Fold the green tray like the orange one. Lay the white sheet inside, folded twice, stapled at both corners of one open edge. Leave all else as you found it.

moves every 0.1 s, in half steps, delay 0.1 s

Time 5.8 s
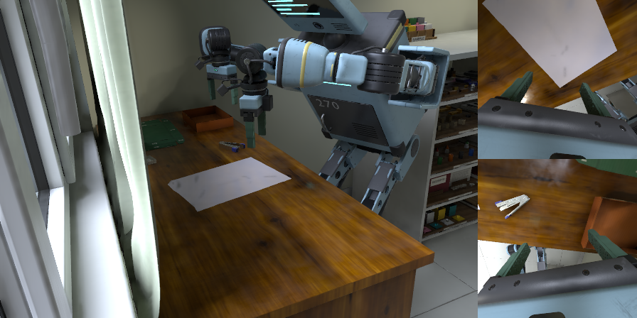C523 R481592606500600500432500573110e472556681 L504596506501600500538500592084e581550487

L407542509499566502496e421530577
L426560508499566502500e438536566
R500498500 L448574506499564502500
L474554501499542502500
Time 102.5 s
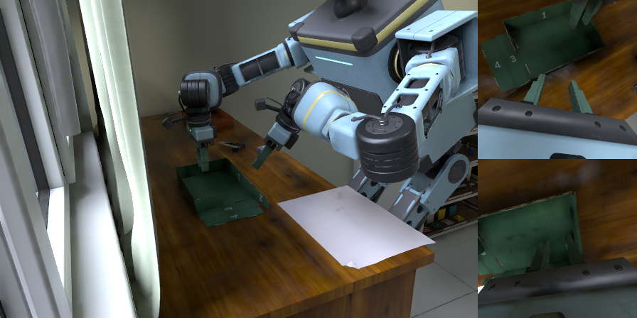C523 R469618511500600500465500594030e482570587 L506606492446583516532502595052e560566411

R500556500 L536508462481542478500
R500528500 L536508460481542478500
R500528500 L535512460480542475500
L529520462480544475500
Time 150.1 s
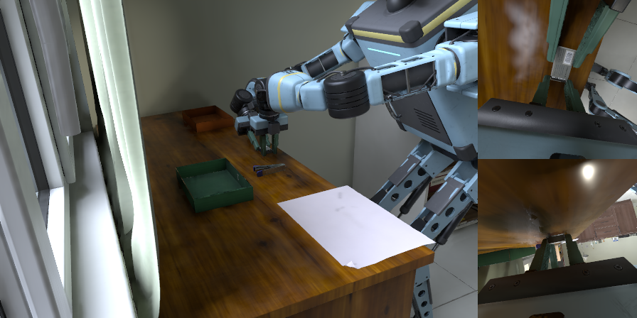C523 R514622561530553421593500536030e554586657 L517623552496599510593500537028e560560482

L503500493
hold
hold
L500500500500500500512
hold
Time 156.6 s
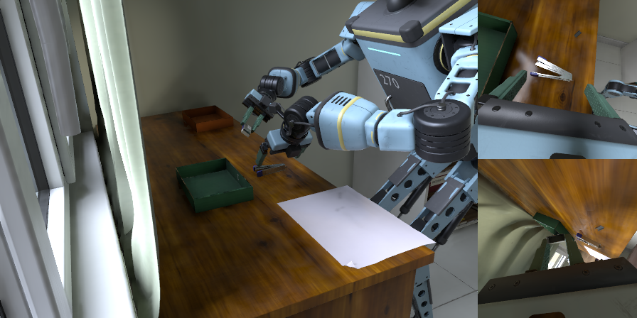C523 R501605567458545421576566498030e568584673 L520613514475577559593500538110e592567430

R500504534501482468500e495488502
R501504541502476462500e493506491
R500506556502470449500e482506480
R501514560502466443500
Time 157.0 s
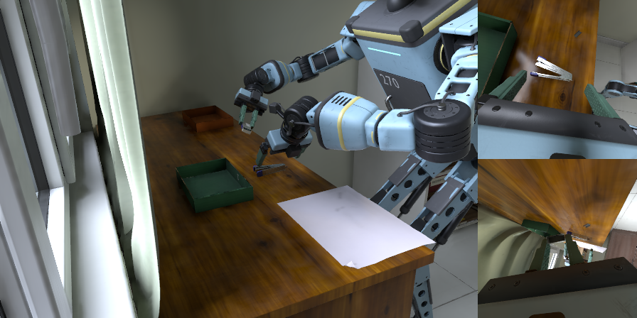C523 R500606575484555418590543511030e566579675 L520613514475577559593500538110e592567430

R505528555503464441500
R507546537503468448500
R509560516502476462500
R507560503502486477500
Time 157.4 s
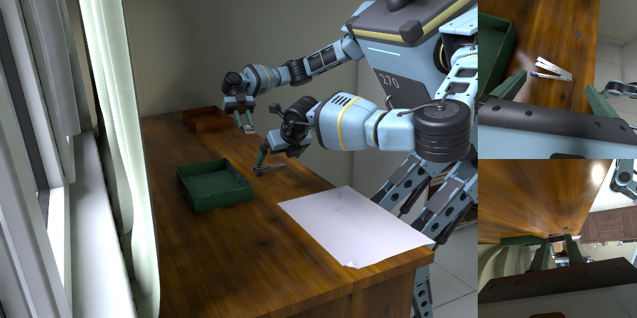C523 R501613585525554420594506534030e557581665 L520613514475577559593500538110e592567430

R504544500
R500528500
R500522500502500501500
R500516500
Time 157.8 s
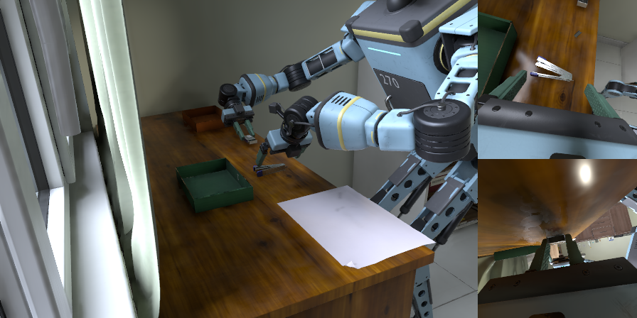C523 R502621586532553421593500538030e555584659 L520613514475577559593501538110e592567430

hold
R500504500500500500497
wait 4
R500502500
R500502500500500500517
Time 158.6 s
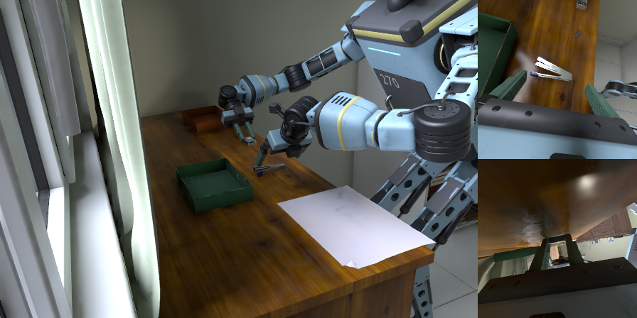C523 R502623585532553421592500538030e555585659 L520613514475577559593501538110e592567430

hold
R500500500
hold
R499496502
R497474507
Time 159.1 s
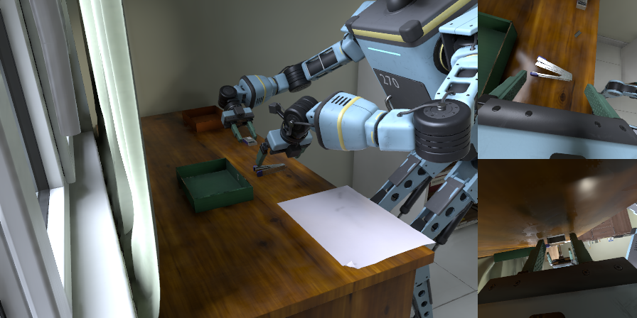C523 R502623586532552421592500538047e555585659 L520613514475577559593500538110e592567430

R495448513
R494436517
R494440515
R496462509
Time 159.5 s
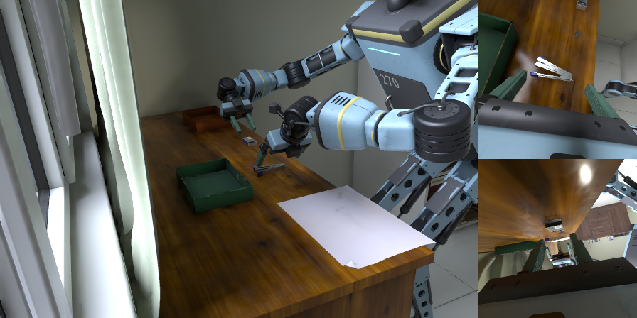C523 R501614588532553421593500538047e554582661 L520613514475577559593501538110e592567430

R499486502
R500500500501500498500
R500500500
hold
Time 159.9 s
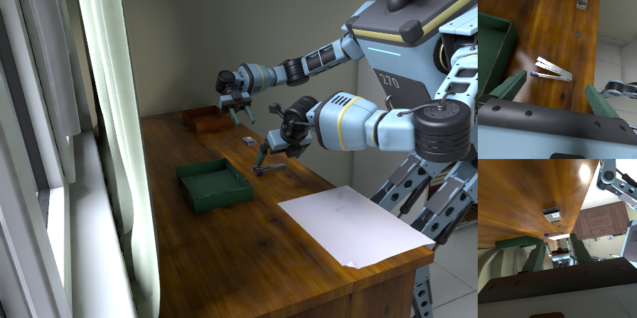C523 R500609589532553421593500538047e554580662 L520613514475577559593500538110e592567430

R500498500500498504509
R503494503509488523500
R506492500514476542518
R508498467518468549500e486480497
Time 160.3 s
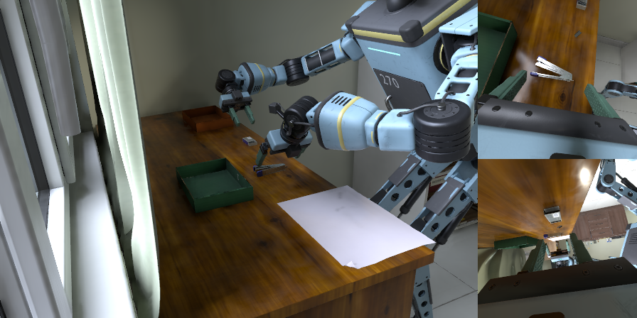C523 R500609589531557424591505541047e554579663 L520613514475577559593500538110e592567430

R510508429520464548527
R509512409521462546500
R509512409522462545511
R508512411523458541500
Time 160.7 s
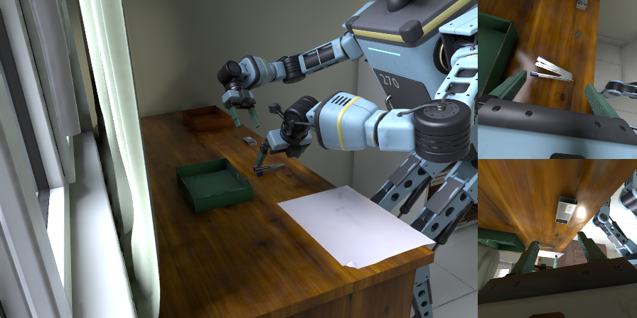C523 R502609577525576441571527565074e549576658 L520613514475577559593500538110e592567430

R508510411524456539509
R509510409525456535500
R509510409526454533509
R508510411527452530500e464470397
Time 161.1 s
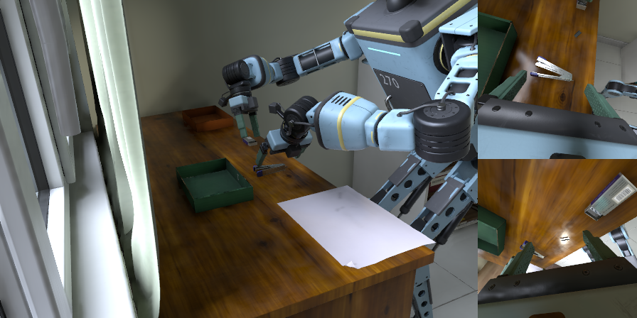C523 R504612558516591462537530588092e540574641 L520613514475577559593500538110e592567430

R508508411529450526509
R508506411529450524500
R508506417529454520500
R507504449519472512500
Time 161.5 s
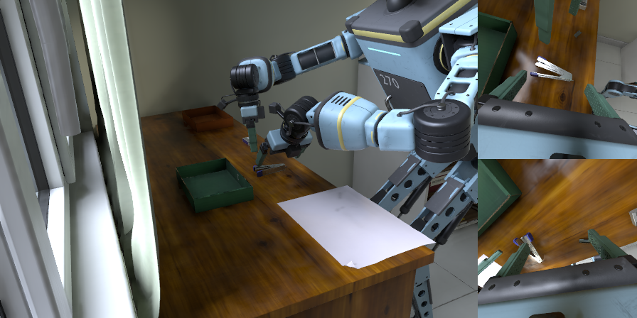C523 R506614539506599487497514599110e534568617 L520613514475577559593500538110e592567430

R503500482507490505500
hold
hold
R495516496498496499500 L487528512
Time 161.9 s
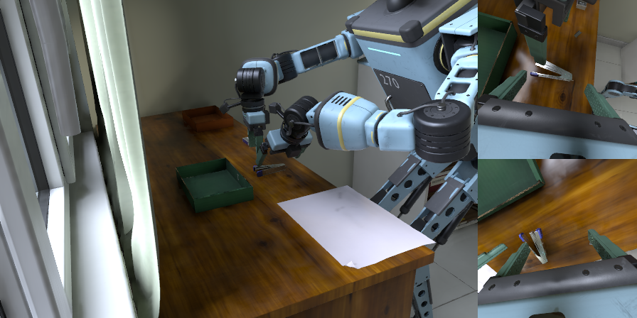C523 R507614532502600496484504599110e534565606 L520613514475577559593501538110e592567430

R492528493498492499500 L474552522
R493524495 L480550520
L488530508500500500500
hold
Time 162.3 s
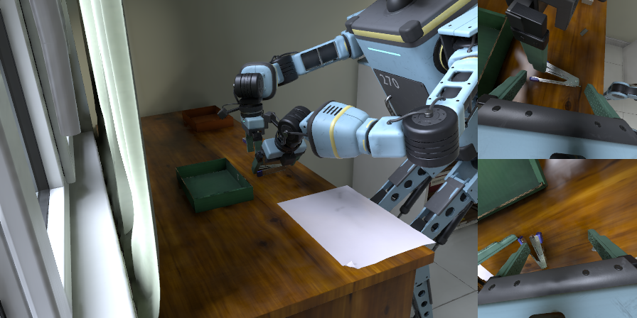C523 R506618531502600495480505598110e535567605 L517621517476577559593500538110e589571435

hold
L500500500
L500500500500500500484
hold
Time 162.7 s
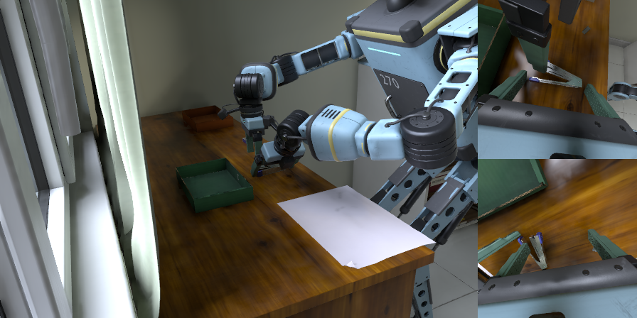C523 R506618531502600495481505598110e535567605 L516622518476577559593500538110e589572435

hold
hold
R500504500
R500514500
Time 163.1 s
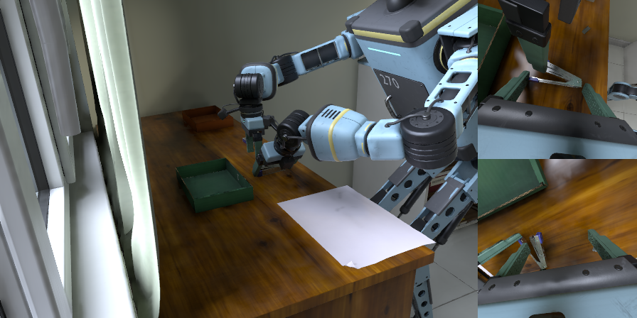C523 R506618531502600495481505598110e535567605 L516622518476577559593500538101e589572435

R500522500 L500500500500500500490
R500524500
R500518500
hold
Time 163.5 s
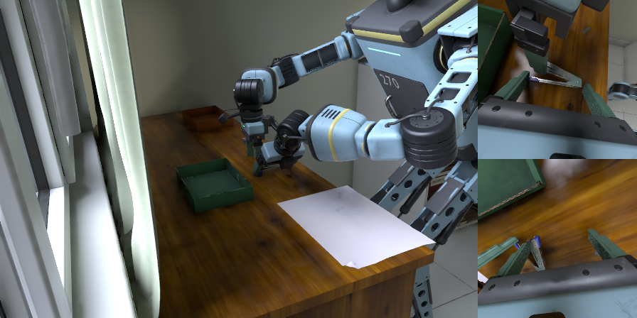C523 R506622531502600495481506598110e535569605 L516622518476577559593500538100e589572435

hold
hold
R500504504
R500504506
R498504510
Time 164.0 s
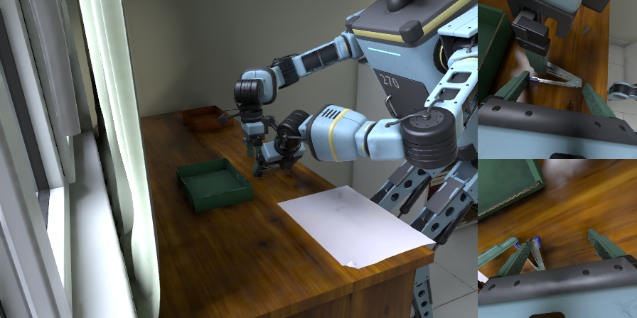C523 R506622531502600494480506598110e535569606 L516622518476577559593500538100e589572435

R498504512 L500500500
R499504515
R499504515
R499504513
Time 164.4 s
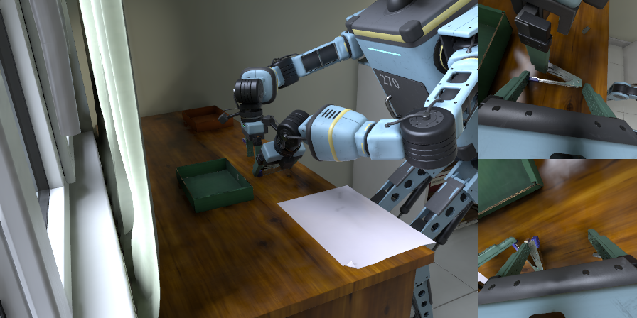C523 R506622533502600494480507598110e535569607 L516622518476577559593500538100e589572435

R498504512
R499502515
R499502515
R499502515
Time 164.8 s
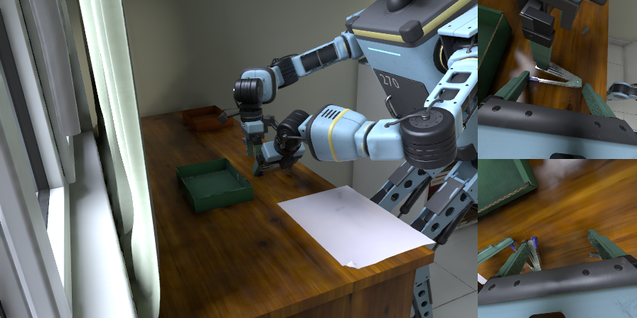C523 R506622535502600494481506598110e535570609 L516622518476577560593500537100e589572435

R501502513504504500485
R513500518511518504500e497492507
R523498519517536506480
R534498524519550505500
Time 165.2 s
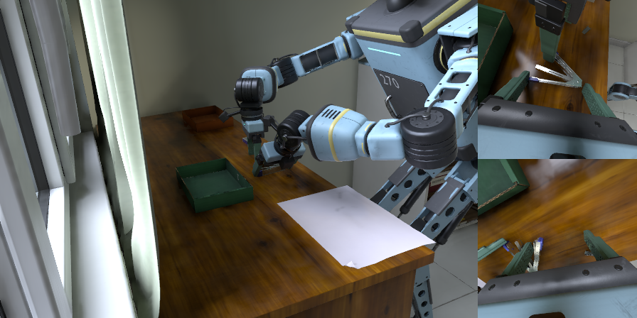C523 R507622537501600497486503599095e535569611 L516622518476577559593500538100e589572435

R540500524516558502485
R543504521511560500500
R545506517507560498488
R549506512501560498500e507522520
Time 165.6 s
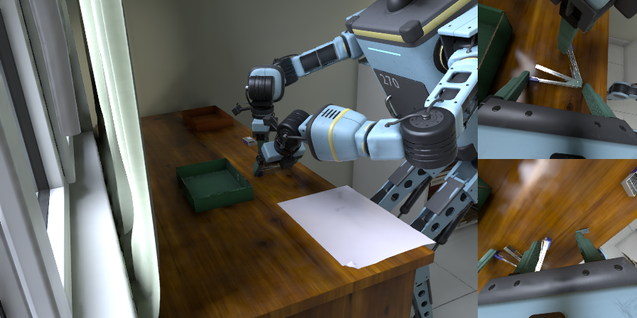C523 R514621542500600507526494596067e535571612 L516622518476577559593500537100e589572435

R546502509496558500500e505516526
R530468505496536500500e493480519
R513436501e482446508
R503444499e485452501
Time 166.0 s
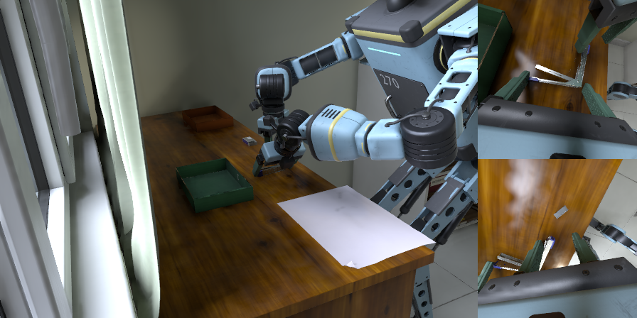C523 R523619544502600505559495581055e536572617 L516622518476577559593500538100e589572435

R502480501501500498500e494482500
hold
hold
R494498504499460497500
